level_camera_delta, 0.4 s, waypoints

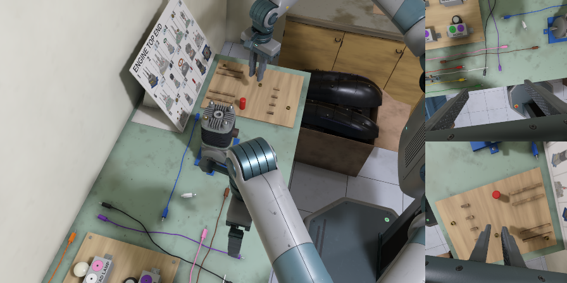R 156 997 992, 0 100 0, -74 0 67, 24. L 67 823 358, 0 100 0, 28 0 96, 128. Base. Camera 1924, 0 82 58, 100 0 0

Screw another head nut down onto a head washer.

R527577543501443500500 L500500500 B500500500
